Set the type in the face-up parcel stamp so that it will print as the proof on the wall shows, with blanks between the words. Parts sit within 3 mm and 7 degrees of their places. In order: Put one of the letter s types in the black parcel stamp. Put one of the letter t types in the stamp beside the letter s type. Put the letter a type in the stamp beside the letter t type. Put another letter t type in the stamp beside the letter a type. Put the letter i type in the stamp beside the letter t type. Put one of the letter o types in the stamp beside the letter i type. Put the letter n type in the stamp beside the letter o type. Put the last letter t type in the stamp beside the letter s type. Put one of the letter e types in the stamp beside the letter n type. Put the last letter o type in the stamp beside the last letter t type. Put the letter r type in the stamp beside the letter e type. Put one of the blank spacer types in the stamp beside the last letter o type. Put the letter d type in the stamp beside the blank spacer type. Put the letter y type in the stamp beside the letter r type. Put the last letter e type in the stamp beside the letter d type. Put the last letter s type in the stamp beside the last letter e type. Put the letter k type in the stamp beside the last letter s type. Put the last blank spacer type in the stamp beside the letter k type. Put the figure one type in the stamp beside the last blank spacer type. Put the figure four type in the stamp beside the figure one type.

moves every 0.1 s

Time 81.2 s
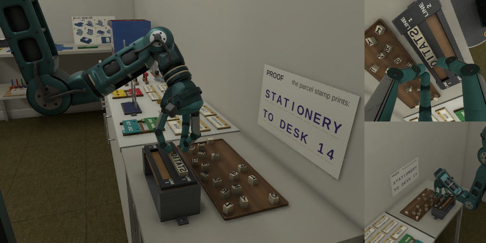C523 R504582395499600496428502569019t500491652i528516653m490506653e432549396

R547496496499498502500i502501499
R556515494500498501500
R556532492501498499500
R552540491502498498500
R542539492503497497500
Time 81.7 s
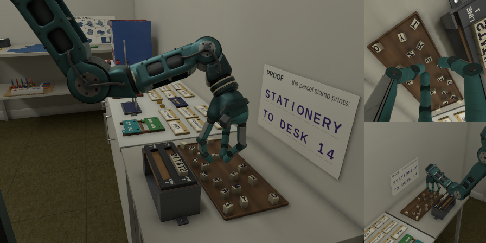C523 R530590392497600497426500567021t500490652i530517652m490506653e454542397

R532533494503498497500
R519525496502499497500
R509517499501499498500
R502509500
hold
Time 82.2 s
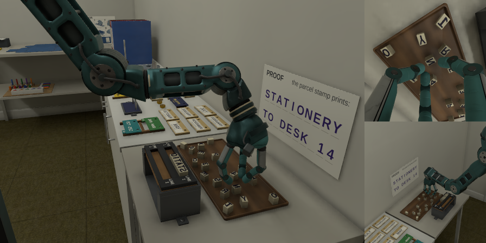C523 R540602390499600500424500565021t500490652i530517652m490506653e461538396

hold
hold
R502502500
R505504500
R504506500
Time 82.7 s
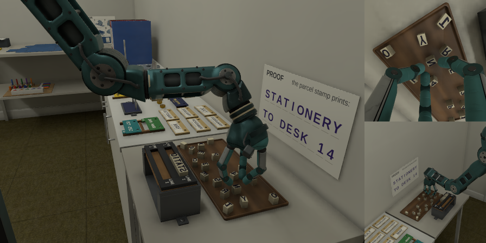C523 R541603390500600500424500565021t500490652i530517652m490506653e462538396

R502508500
R501510500
R500511500
R500508500
hold
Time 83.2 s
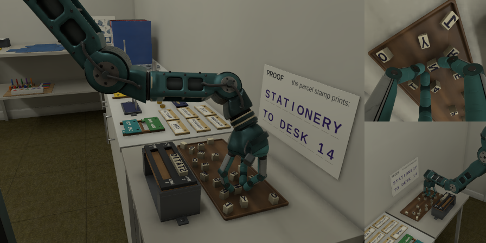C523 R541607390500600500424500565021t500490652i530517652m490506653e463537396

hold
hold
Rt500501500i497498501m503498500
hold
Ri496498500
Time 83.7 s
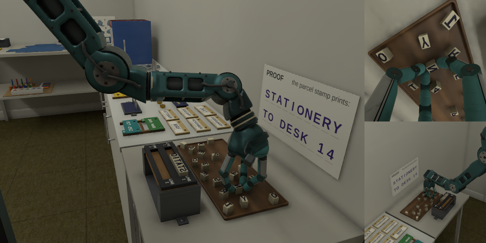C523 R541607390500600500424500565018t500491652i528516653m491505653e463537396

Ri495497500
Rt500501500i495497499
Ri495497499
Rt500502500i494497498m502499499
Ri494496498
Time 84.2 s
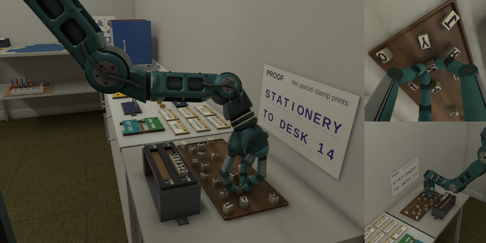C523 R541607390500600500424500565015t500491653i525514653m492505653e463537396

Rt500503500i493496498m503498499
Rm504498498
Rm505497497
Rt500502498
R499499500
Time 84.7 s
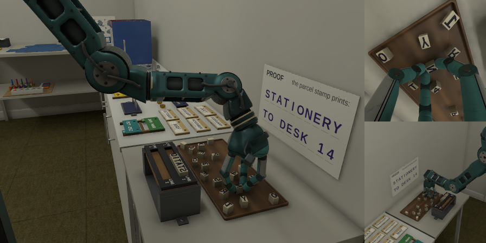C523 R541607390500600500424500565014t500492653i525514653m493504652e463537396

R499494500
R498487501
R492479503500501499500
R483473505499501498500
R470468508499502497500
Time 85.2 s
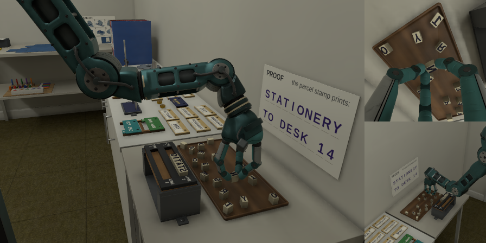C523 R537598392502600499425502566014t500491653i525514653m493504652e458540396

R459463511499502496500
R452458512500502494500
R449455512501502493500
R444459512503502492500
R442469512504501492500
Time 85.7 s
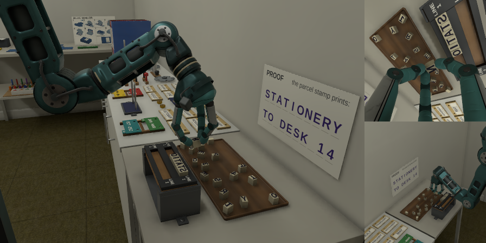C523 R511577398515599501428511569014t500491653i525514653m493504652e434549396

R452490510504500494500
R467510507503500496500
R484524504
R495526501
R500518500
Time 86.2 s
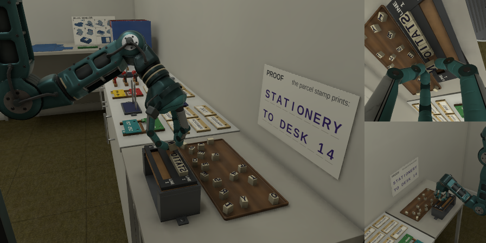C523 R499583400521598504429512569014t500491653i525514653m493504652e415550392

hold
hold
hold
R500502500
R500505500500500501500
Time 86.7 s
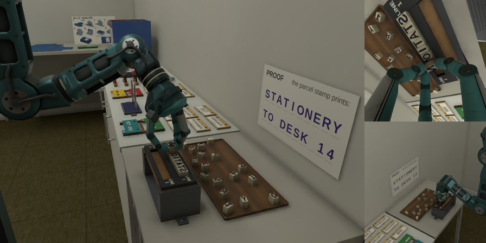C523 R499584400521598504429512569014t500491653i525514653m493504652e415550391

R500505500
R500503500
R499502499500501501500
R499502499499501505500
R502502500496500512500
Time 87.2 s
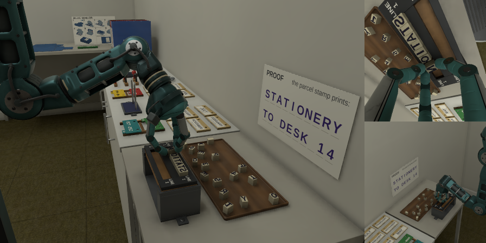C523 R499586400515599503429509570014t500491653i525514653m493504652e416550392

R506503500494500518500
R506504499495500514500t500501500i496498499m500500501
R504503498i494497498
R501503497i493496498
R500501496t500502499m501499499
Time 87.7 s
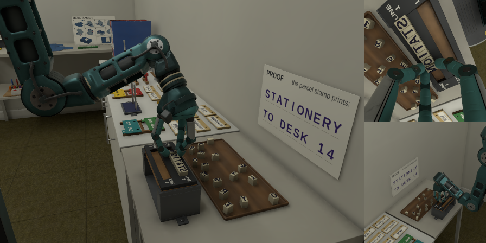C523 R500588399500600497428502569015t500491653i525514653m492505654e427550395

R500501497
Rt500502498
hold
hold
Rt500498500i504502500m499501499
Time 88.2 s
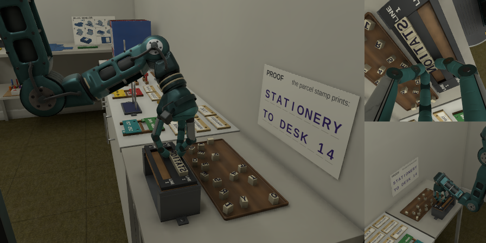C523 R500588399500600497428502569015t500491652i525514653m492505653e427550395

Rt500497501m497502500
Rt500496501i503502499
Rt500497501i504502500m499501500
Rt500501500i502501500m501499500
hold
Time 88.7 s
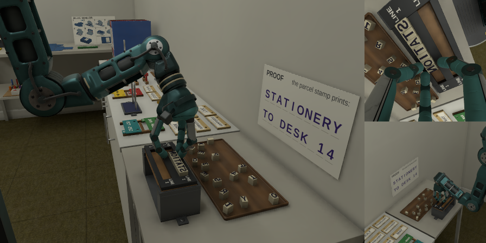C523 R500588398500600497428502569022t500488653i529517653m490506653e427550395

hold
hold
Rt500501500
Rt500502499
hold
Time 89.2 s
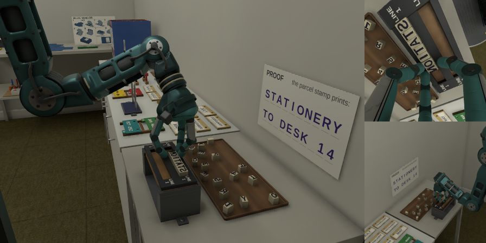C523 R500588398500600497428502569020t500490653i529517653m491505653e427550395

hold
hold
R500498500
R500489500t500499500
R504479501
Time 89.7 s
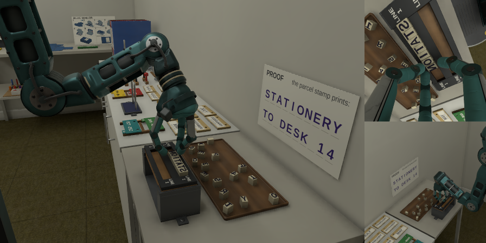C523 R500585398500600497428502569020t500490652i529517653m491505653e427550395

R519476502499503502500
R536481503498506504500
R552498503498509503500i501500499
R560516504499511502500
R558529504500511501500
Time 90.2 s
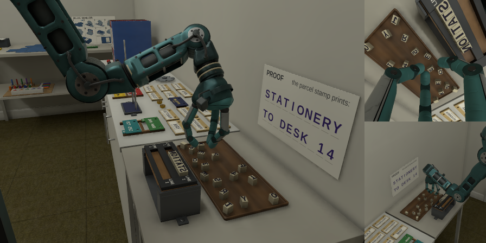C523 R523584400495600496438500578020t500490652i530517652m491505653e450544400

R552534503500510499500
R547532502501509497500
R545527502502508496500
R537522502503507495500
R527519501502505496500
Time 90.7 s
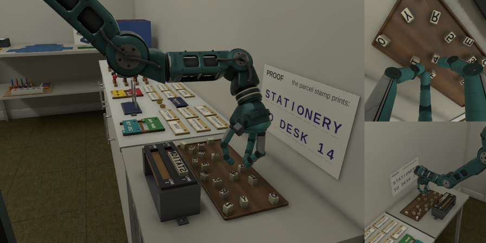C523 R545598401498600499450500587021t500489652i530517652m491505653e472529404

R514515501501503497500
R506510501501501498500
hold
R500502500
hold
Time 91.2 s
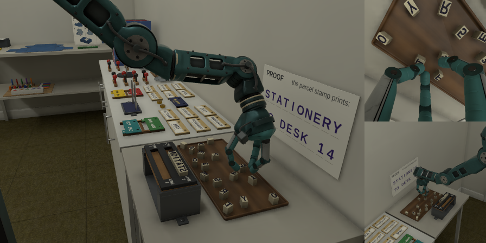C523 R548601401500600500451500587021t500489652i530517652m491505653e477525404

hold
Rt500489500i491495500
Rt500490499i493496502
Rt500489499i493496502
Rt500486501i493496502
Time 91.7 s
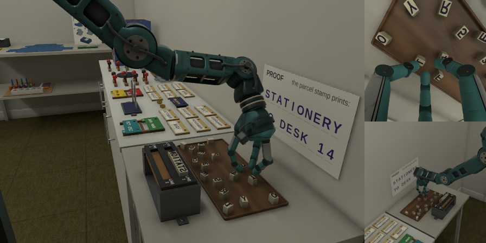C523 R548601401500600500451500587023t500477651i523513654m491505653e477525404

Rt500486501i492496501
Ri491495499
Ri490494498
hold
hold
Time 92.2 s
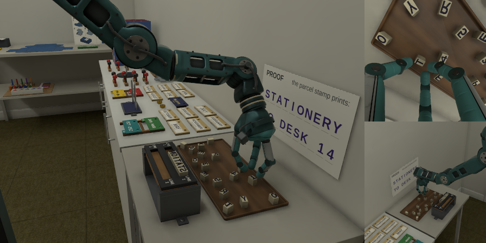C523 R548601401500600500451500587022t500465652i510506653m491505653e477525404

Ri498499499
hold
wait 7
R500506500
R501512500500501500500
R501514500
